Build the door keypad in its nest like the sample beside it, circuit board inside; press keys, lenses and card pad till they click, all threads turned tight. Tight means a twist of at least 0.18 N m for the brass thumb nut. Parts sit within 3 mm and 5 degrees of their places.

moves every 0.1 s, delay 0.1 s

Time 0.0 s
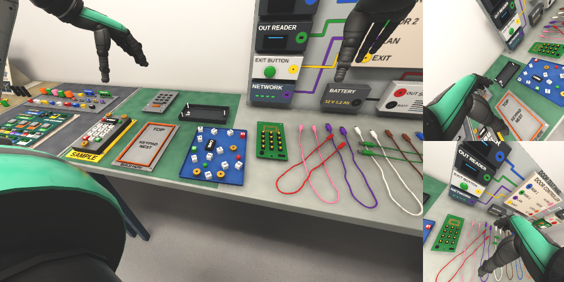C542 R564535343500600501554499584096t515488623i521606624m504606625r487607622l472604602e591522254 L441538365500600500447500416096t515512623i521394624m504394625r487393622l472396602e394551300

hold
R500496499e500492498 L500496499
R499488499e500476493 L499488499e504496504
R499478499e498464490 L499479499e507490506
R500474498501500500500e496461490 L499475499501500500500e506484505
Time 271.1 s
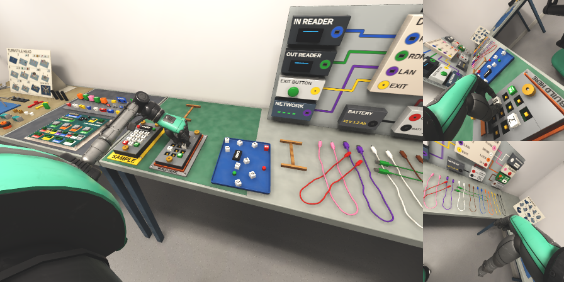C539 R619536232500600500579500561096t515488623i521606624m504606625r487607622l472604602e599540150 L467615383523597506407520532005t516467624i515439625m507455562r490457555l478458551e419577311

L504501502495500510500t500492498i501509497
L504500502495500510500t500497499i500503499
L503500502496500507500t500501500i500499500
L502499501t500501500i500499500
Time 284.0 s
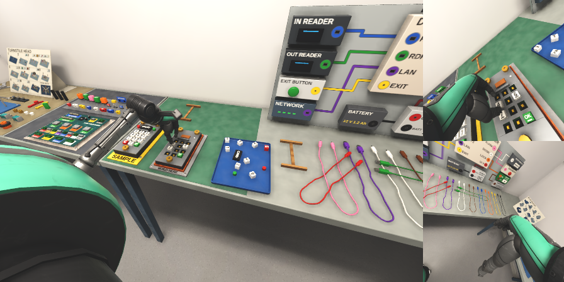C539 R619536232500600500579500561096t515488623i521606624m504606625r487607622l472604602e599540150 L458608388500600500475500403015t514474625i515432626m506456574r490459564l479460559e408583295

L558500507501473501500r500501501
L565504508501470501500
L566504508502469500500
L566504507502469500500
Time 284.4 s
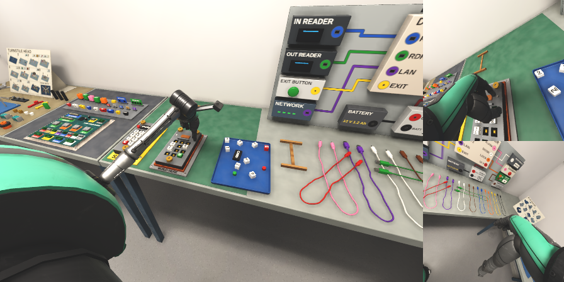C539 R619536232500600500579500561096t515488623i521606624m504606625r487607622l472604602e599540150 L478608391499600500509500400016t515475625i515432625m506456574r490460566l478461560e425586306

L566503507502470501500
L566503507502470501500
L564504507502470500500
L555505506502474500500
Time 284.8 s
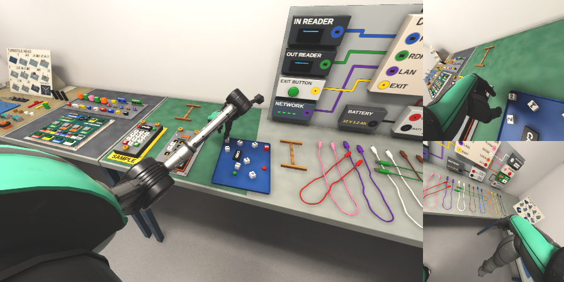C539 R619536232500600500579500561096t515488623i521606624m504606625r487607622l472604602e599540150 L506610394498600502551503414016t515475625i515432625m506456574r490460566l478461560e459585315

L542507505502480500500
L524510503501488500500
L509511501501495500500
L501509500
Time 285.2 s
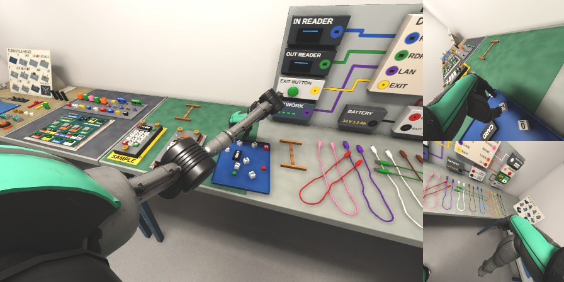C539 R619536232500600500579500561096t515488623i521606624m504606625r487607622l472604602e599540150 L525613396496600503575505434016t515475625i515432625m506456574r490460566l478461560e485572316

L499506500
hold
L500502500
hold
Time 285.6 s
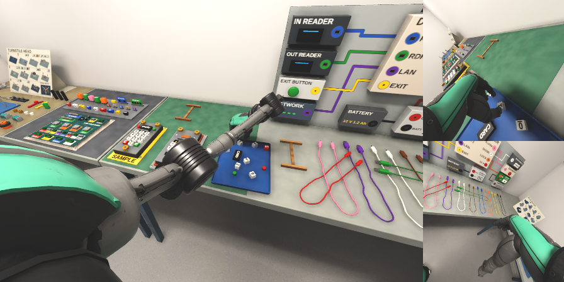C539 R619536232500600500579500561096t515488623i521606624m504606625r487607622l472604602e599540149 L525615396496600504575506434016t515475625i515432625m506456574r490460566l478461560e486571316

hold
hold
L500506498
L501511496
L502514497
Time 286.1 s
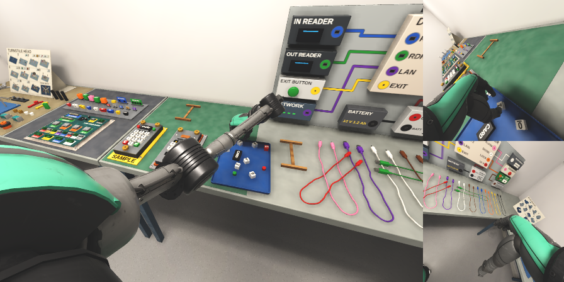C539 R619536232500600500579500561096t515488623i521606624m504606625r487607622l472604602e599540150 L526616395496600504575506434016t515475625i515432625m506456574r490460566l478461560e486572315

L502512499t501496499i500501500
L501507499t500493500i500507501
Lt500494500i500510501
L499500500t500496500i500508500
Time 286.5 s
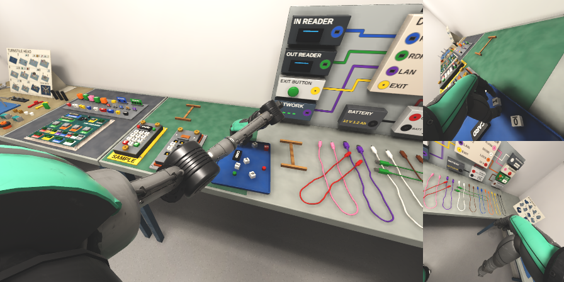C539 R619536232500600500579500561096t515488623i521606624m504606625r487607622l472604602e599540149 L526621394496600504575506434012t515472624i515433625m506456574r490460566l478461560e486573314

Lt500498500
Lt501493498i501506498m500500499
L500500500t501488496i502511496m500500497r500500498l501499498
Lt502484495i503515495r500500497
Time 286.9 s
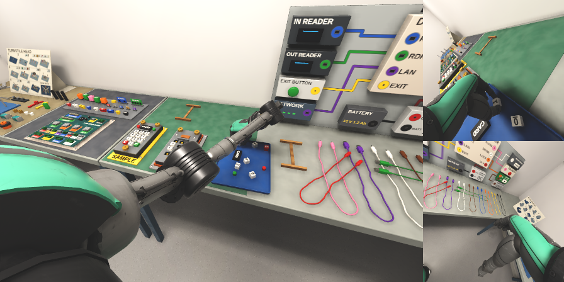C539 R619536232500600500579500561096t515488623i521606624m504606625r487607622l472604602e599540150 L526621394496600504575506434007t515470625i515439626m506456574r490460566l478461560e486573314

L500497500t501485495m500500497l501499497
L500485500m500500497r500500497
L498472500499502500500m500500497r500500497l500500498
L490465500498512500500m500500497l500500498
